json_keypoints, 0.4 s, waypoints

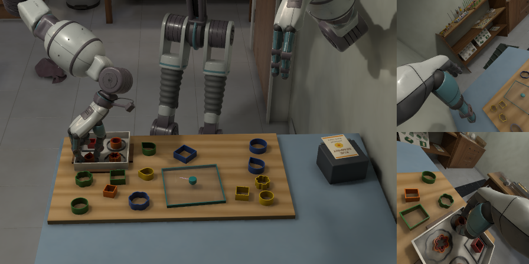R 687 -133 831, 0 0 -100, 71 -71 0, 16, tips 22 33 153, 23 82 155, 9 55 81. L 714 441 1279, 0 0 -100, -100 0 0, 119, tips 21 13 152, 30 -130 154, 6 -130 154. Base. Camera 2160 613 2077, -79 -21 -58, -27 96 1
{"right": {"points": [687.6, -132.7, 951.0, 674.9, -120.6, 831.0, 700.1, -145.7, 831.0], "thumb": [22.3, 32.7, 153.4], "index": [23.3, 82.3, 155.1], "middle": [8.5, 55.2, 81.2]}, "left": {"points": [714.0, 441.1, 1399.1, 644.6, 441.0, 1279.1, 783.6, 441.1, 1279.2], "thumb": [21.4, 13.5, 151.9], "index": [29.9, -129.6, 153.6], "middle": [5.8, -130.1, 154.5]}, "base": [0.0, 0.0, 0.000]}

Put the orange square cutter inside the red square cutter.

{"right": {"points": [687.6, -132.7, 951.0, 672.7, -118.5, 831.0, 702.2, -147.9, 831.1], "thumb": [22.3, 28.6, 153.4], "index": [23.3, 85.9, 155.1], "middle": [8.5, 55.3, 81.1]}}
